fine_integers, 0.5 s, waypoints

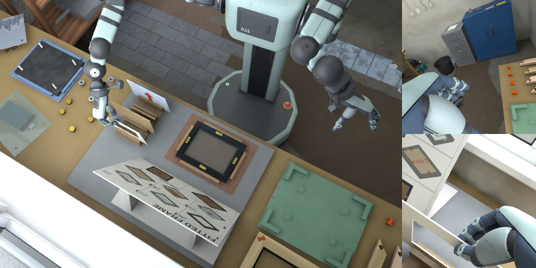R 605 -341 151, -6 40 -91, 99 -10 -11, 0, tips 13 34 104, 19 44 104, 6 43 106, -8 34 50. L 439 385 384, 38 18 -91, 43 -90 0, 81, tips 13 10 103, 18 -89 104, 3 -89 105, -11 -90 102. Base. Camera 934 213 1265, -33 -21 -92, -41 91 -6
60501,-34130,15103,-20782,-18332,-3221,0,1278,3354,10425,1891,4363,10394,586,4334,10556,-823,3414,5020,43918,38475,38393,-29027,-6485,-6469,8060,1259,1029,10332,1776,-8899,10427,330,-8948,10526,-1057,-9013,10209,0,0,0

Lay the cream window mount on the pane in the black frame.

61410,-27103,18713,-20785,-18224,-2998,15,1402,4662,9921,1815,3964,10222,453,3464,10081,-823,3463,4865,43889,38489,38399,-29045,-6495,-6471,8060,1259,1026,10333,1776,-8897,10428,330,-8946,10526,-1057,-9014,10208,-4,-7,3
